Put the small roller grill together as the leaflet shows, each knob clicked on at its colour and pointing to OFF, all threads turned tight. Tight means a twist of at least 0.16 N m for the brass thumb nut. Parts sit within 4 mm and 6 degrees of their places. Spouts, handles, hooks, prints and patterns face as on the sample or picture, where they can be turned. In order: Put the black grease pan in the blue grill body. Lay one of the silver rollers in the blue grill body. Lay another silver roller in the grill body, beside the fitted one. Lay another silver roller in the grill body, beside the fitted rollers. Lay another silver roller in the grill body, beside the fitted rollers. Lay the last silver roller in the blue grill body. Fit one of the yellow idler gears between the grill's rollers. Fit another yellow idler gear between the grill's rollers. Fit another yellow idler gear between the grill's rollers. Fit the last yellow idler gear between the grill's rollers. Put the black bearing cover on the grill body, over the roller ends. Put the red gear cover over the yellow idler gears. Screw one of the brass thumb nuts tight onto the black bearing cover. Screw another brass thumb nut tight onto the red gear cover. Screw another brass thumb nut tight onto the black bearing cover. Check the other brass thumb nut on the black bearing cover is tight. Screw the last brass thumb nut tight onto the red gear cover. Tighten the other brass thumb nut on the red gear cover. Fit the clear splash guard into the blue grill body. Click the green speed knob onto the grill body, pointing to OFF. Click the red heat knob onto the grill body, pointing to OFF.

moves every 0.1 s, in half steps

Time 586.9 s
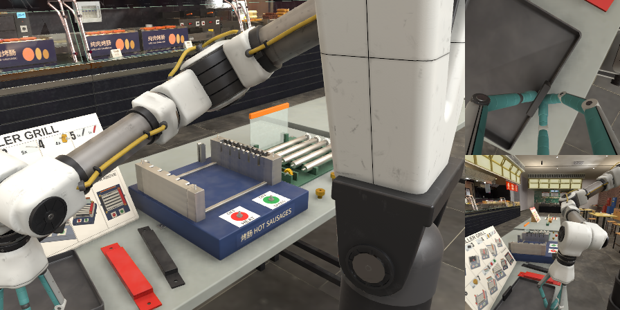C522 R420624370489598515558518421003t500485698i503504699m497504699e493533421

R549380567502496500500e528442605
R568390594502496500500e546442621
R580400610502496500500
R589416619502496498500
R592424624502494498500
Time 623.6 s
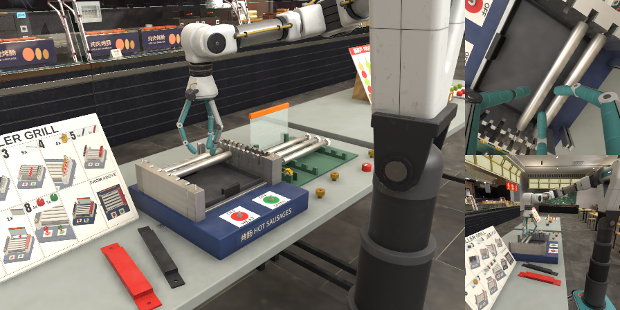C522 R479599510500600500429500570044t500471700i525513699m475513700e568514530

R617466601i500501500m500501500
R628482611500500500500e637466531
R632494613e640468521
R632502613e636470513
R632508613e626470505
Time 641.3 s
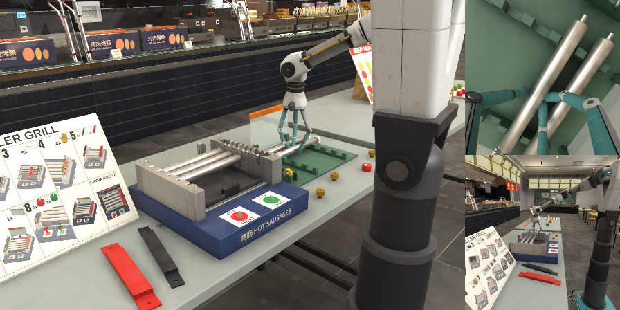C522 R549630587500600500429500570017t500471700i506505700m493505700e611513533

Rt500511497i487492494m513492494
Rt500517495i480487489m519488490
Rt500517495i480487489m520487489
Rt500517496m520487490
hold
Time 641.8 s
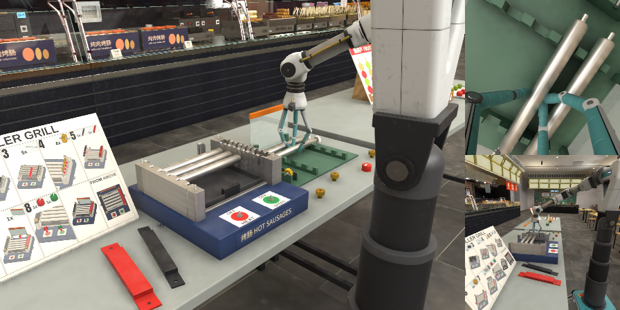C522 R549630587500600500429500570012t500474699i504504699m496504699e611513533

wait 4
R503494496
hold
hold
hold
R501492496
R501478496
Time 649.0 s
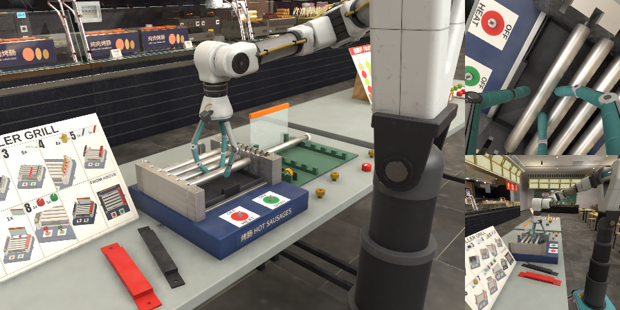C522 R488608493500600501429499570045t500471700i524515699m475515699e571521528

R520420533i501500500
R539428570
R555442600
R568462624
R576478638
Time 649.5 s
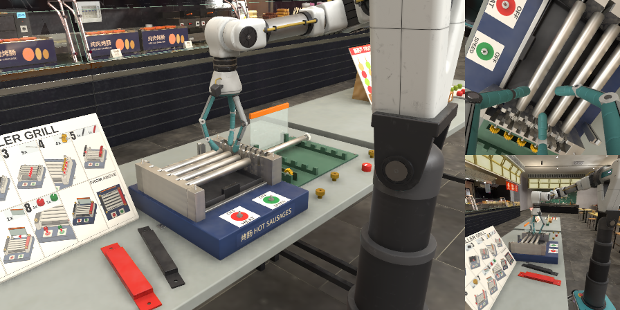C522 R495596507500600501429499570045t500471700i525515699m475515699e582512533

R577490644e605466516
R579498646e597466511
R579504646
R579508646
R579512644
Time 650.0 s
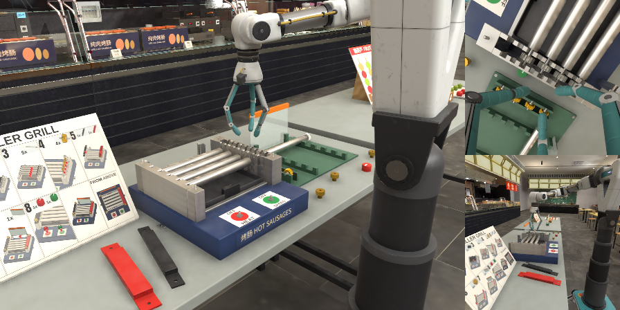C522 R510596535500600500429500570045t500471700i525515699m475515699e600507535

R579514644
R579518644500500500500
R579522644e539488497
R579530644
R577536642
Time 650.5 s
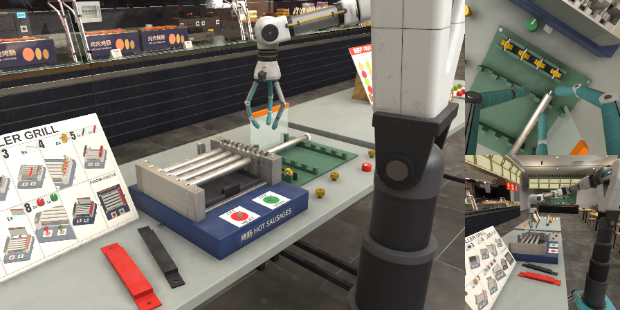C522 R525600564500600500429500570045t500471700i525515699m475515699e609504535

R576546640
R573560633
R565580618
R555594598
R539600566
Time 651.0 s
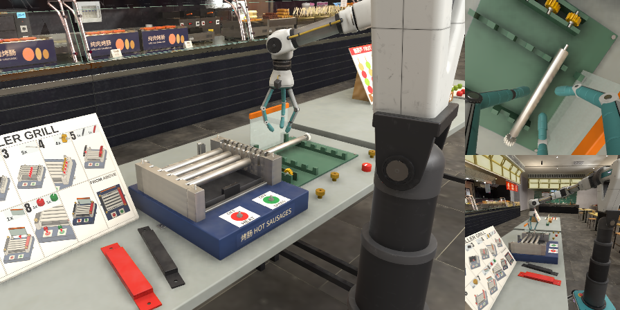C522 R538614589500600499429501570046t500471700i525515699m475515699e606509534

R523594536e448544493
R510578514
R506558503
R500536498
hold
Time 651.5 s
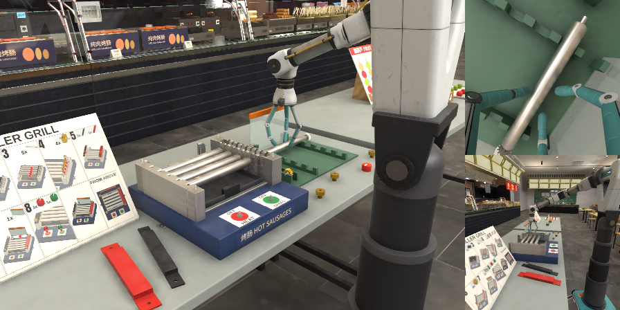C522 R541629594500600500429500570046t500471700i525515699m475515699e599516533

hold
hold
hold
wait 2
Rt500504500i498498500m502498500
Rt500505500i496497500m504498500
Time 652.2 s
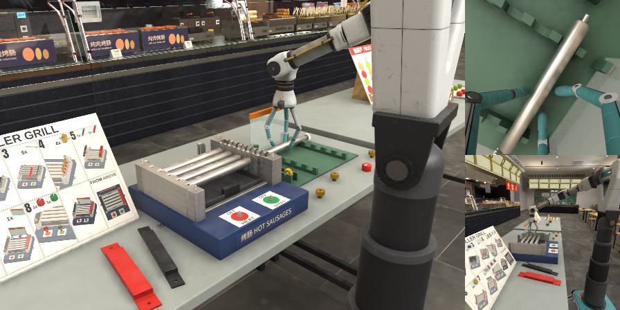C522 R541630594500600500429500570045t500472700i525515699m475515699e599516533

Rt500505500m504498500
Rt500500499i496498500m504498500
Ri496498500m504498500
Ri496498500m504498500
Rt500499500i496498500m504498500
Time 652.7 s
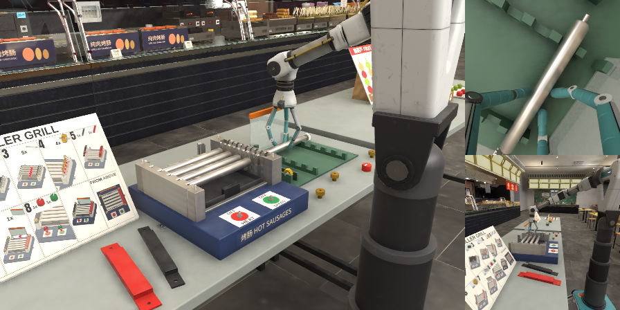C522 R541630594500600500429500570034t500473699i518511699m482511699e599516533

Ri496498500m503498500
Ri496498500m503498500
Ri496498500m503498500
Ri496498500m503498500
Ri496498500m503498500
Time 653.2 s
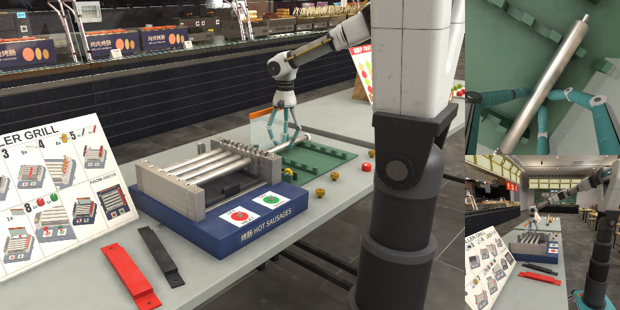C522 R541630594500600500429500570026t500472699i513508699m486508699e599516533

Ri496497500m503498500
R503496496i496497500m503498500
Ri496497500m503498500
Ri495497500m504498500
Rm504498500
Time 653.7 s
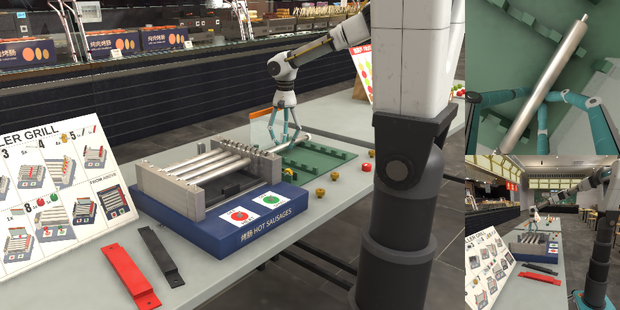C522 R541630594500600500429500570020t500471699i508506700m490506699e599516533

Ri495496499m499500500
Rt500501500i497497498m501498499
Rt500508498i490493495m509494496
Rt500514496i482489491m517489492
Rt500517495i480487490m519488491
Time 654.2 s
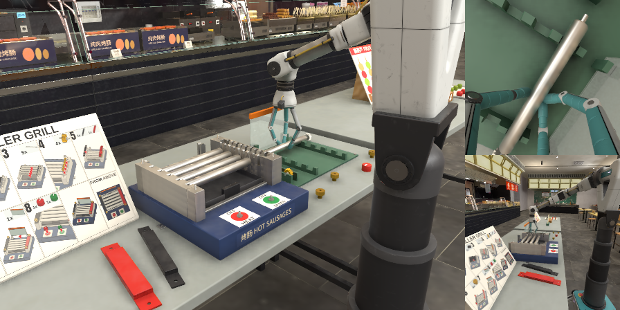C522 R541630594500600500429500570013t500473699i504504699m494505698e599516533

Rm518488492
Ri482487491
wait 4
R501494496
R501492494
hold
hold
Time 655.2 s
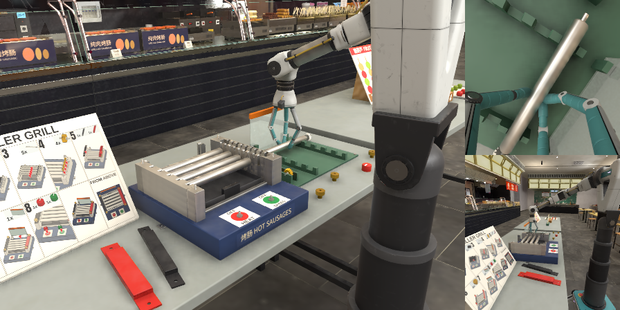C522 R541630594500600500429500570012t500474698i504504699m495504698e599516533

hold
hold
R501476496
R501454496
R497420492
R494392483
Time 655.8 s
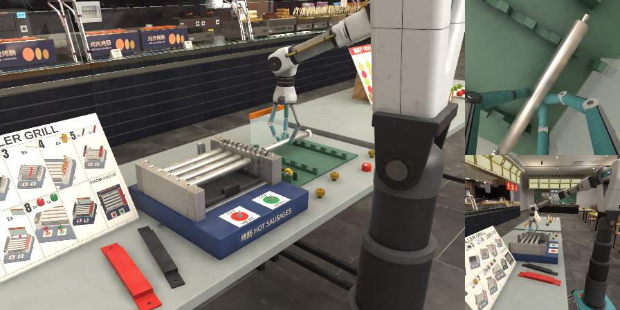C522 R541625594500600500429500570012t500474698i503504699m495504698e602514534

R483372459
R471366429
R458376397e548452503
R447396374e536460501
R439418356e520474501
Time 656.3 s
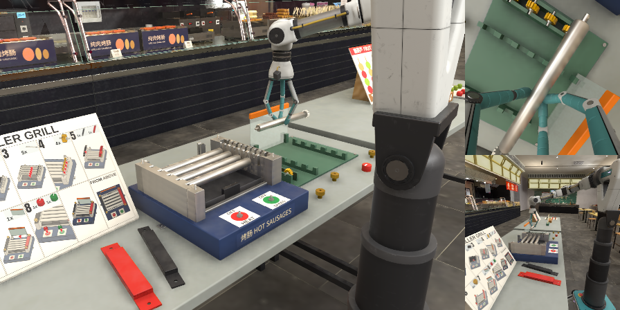C522 R535602581500600501429499570012t500474698i503504699m495504698e612504535

R434438348e508482501
R433452343
R433464339
R432472337
R430480337
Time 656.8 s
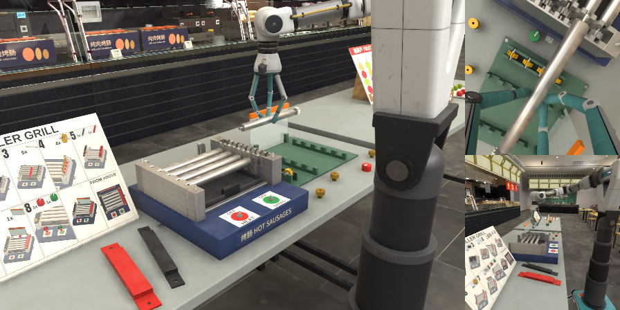C522 R522593551500600501429499570012t500474698i503504699m495504698e611502535

R430484337
R430488337e433518503
R430492337e423520502
R430494335e413522498
R430498335e404530493
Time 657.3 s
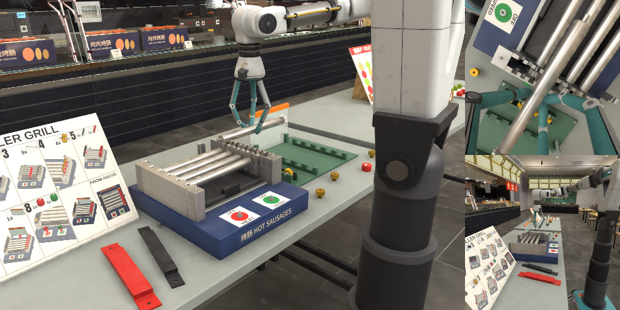C522 R508591520500600501429500570012t500474698i503504699m495504698e597506536

R432502337e397530488
R435510344498500500500
R441516359
R454526391
R472532427
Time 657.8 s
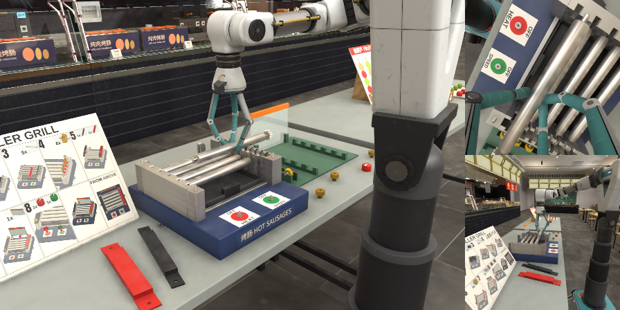C522 R495593492501600500429500570012t500474698i503504699m495504698e576513532

R485526462
hold
hold
R501500496
hold
